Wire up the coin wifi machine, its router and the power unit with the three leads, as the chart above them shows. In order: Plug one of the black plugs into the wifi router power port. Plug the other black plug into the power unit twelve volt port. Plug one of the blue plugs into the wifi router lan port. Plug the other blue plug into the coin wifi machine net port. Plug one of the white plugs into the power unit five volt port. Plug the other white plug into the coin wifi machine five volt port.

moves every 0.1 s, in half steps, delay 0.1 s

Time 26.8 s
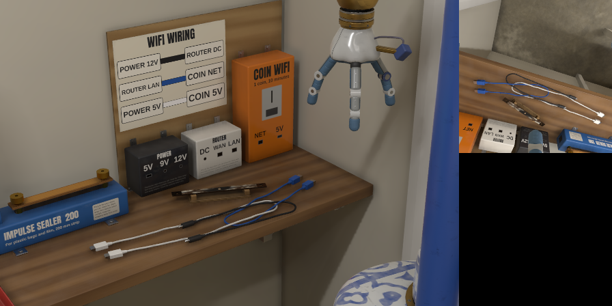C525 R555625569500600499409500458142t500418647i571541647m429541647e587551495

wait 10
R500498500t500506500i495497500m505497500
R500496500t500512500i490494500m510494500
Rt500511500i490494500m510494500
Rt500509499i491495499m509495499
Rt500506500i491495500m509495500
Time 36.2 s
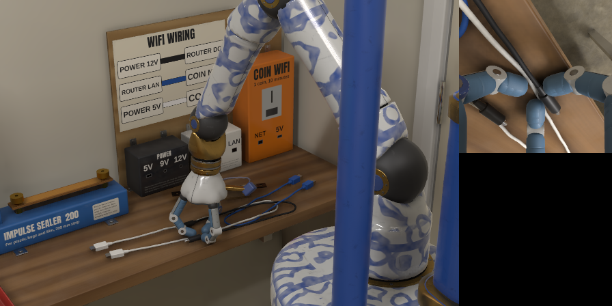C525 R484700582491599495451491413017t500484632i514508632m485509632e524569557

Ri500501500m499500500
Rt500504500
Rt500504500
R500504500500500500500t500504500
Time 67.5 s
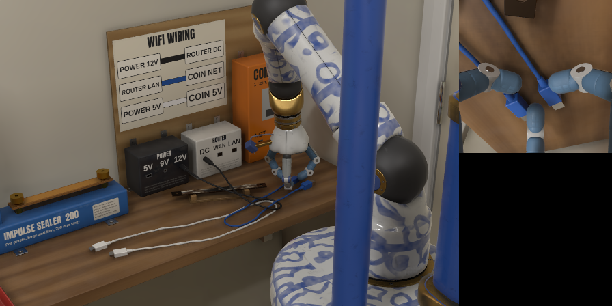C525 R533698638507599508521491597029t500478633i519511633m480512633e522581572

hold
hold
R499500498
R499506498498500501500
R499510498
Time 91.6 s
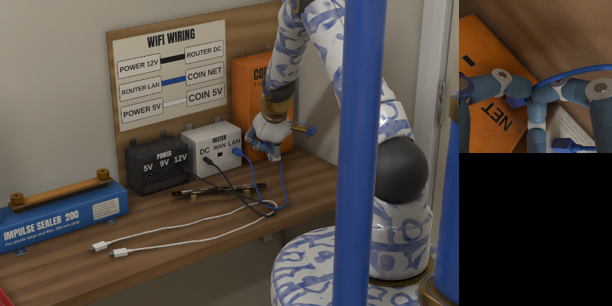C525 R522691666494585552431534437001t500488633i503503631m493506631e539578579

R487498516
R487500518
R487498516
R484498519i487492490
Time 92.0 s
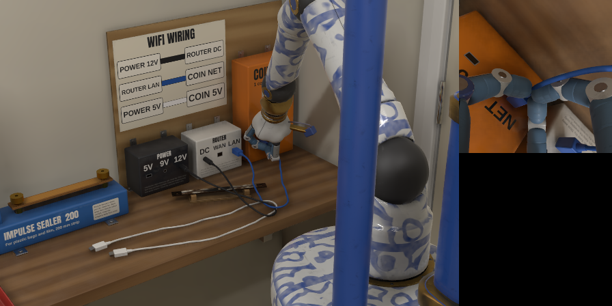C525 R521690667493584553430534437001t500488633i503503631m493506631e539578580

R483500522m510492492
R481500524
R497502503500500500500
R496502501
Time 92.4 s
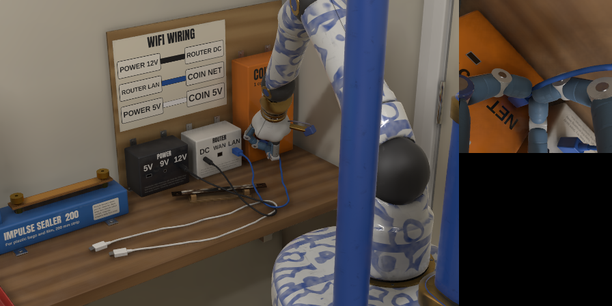C525 R521690667493584553430534437002t500488633i504503631m494507630e539579580

hold
R495500504500498500500
hold
hold
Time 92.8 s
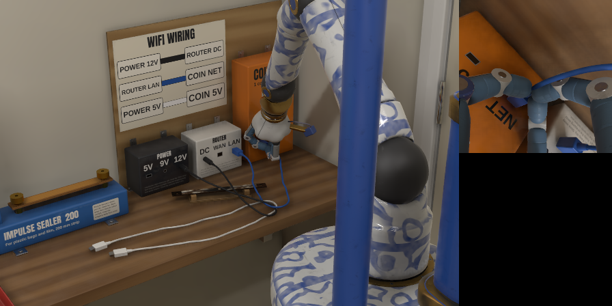C525 R521690667493584553430534437001t500487633i504503631m494506631e539578579

R496500500
R499500496
R500500496
hold
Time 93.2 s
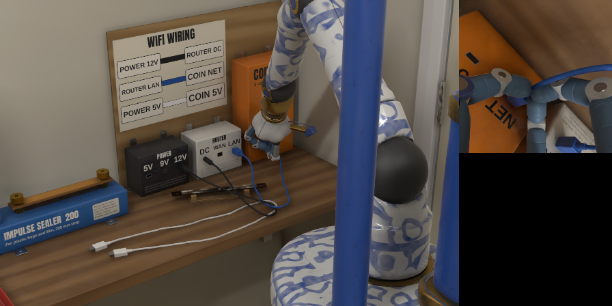C525 R521690667493584553430534437001t500487633i503502631m493505631e539578579

hold
hold
R500500500
R498500501t500507495i494496494m506496495
Rt500499498i505502499m497501499
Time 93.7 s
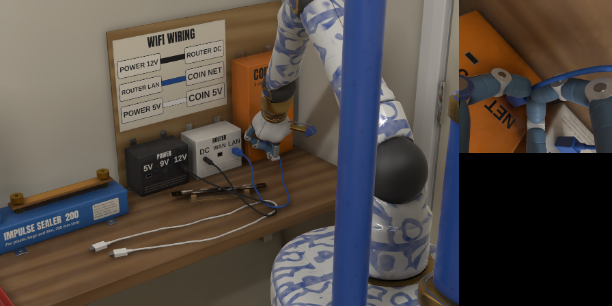C525 R521690667493584553430534437001t500487633i503503632m493505631e539577579

R499498498t500495500i512506501m492504502
R502494493t500494500i514507501m492504502
R503488490t500495500i513506502
R502482489t500498500i506503501
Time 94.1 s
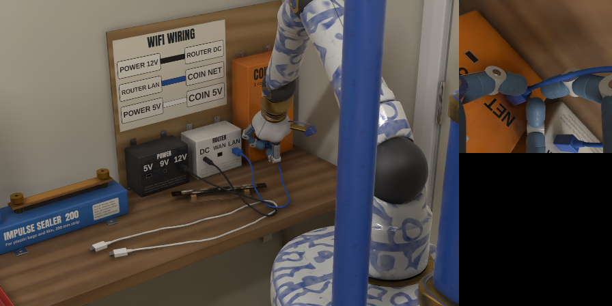C525 R521689666493584553430534437017t500482633i514508632m486508632e539577579

R501478487i501501500
R503476486t500501500i499499500
R503480486
R502486493
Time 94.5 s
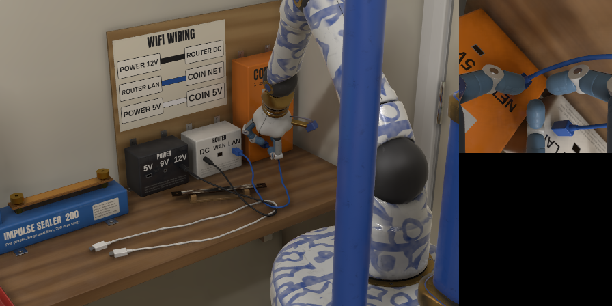C525 R522685663493584553430534437022t500481633i517510632m485509633e540574575

Ri499500500
hold
R500500500
R500498496t500497500i502501500m497501500
R503484484t500496500i504502500m496502500
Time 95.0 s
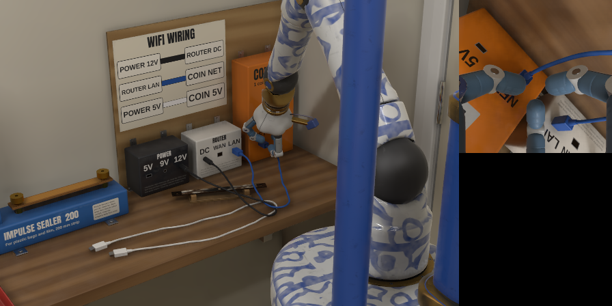C525 R522684663493584553430534437021t500481633i516509632m485509633e541572574

R502468467500498500500
R504452443498490501500
R501446423493478498500
R481448409488468496500
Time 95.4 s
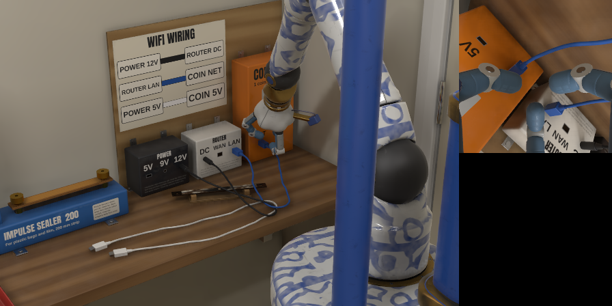C525 R522678656491584553432534435029t500478633i519511632m481511633e544567568

R456454401485460495500
R428470401486456492500
R411482407486456490500
R396494413486458490500
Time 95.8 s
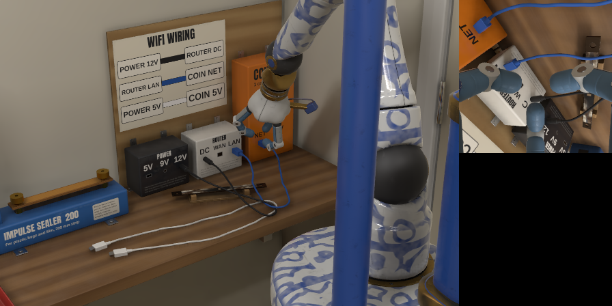C525 R514669636482589542452530417029t500477633i520511633m481511633e555558557

R393498416486460490500
R392500417488460490500e469506503
R392500417488460490500e464510507
R392500419488460492500e463514514
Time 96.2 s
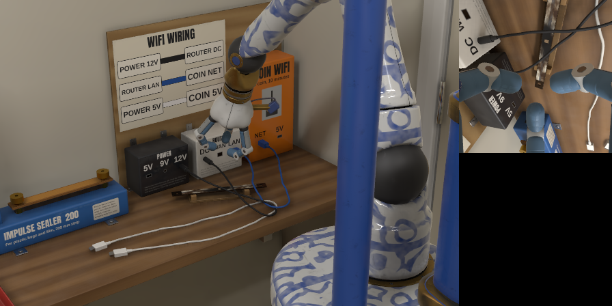C525 R492668618479593528480524405029t500477633i520511633m481511633e551558556

R395500420488460492500e460520519
R395500420488460492500e453524522
R392500419488460490500
R393502421488460490500
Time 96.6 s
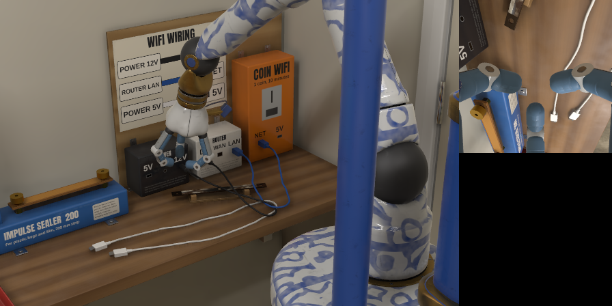C525 R470668601479597515510517402029t500477633i520511633m481511633e542562559

R395506420488460492500
R395514420490460491500
R401524424490462491500
R419542439493468492500
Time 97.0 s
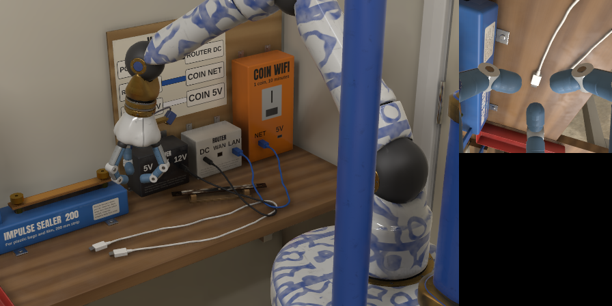C525 R448670585485599501539507408029t500477633i520511633m481511633e528571564

R441552456495474493500
R462546472499482496500
R477532483499490498500
R490514491
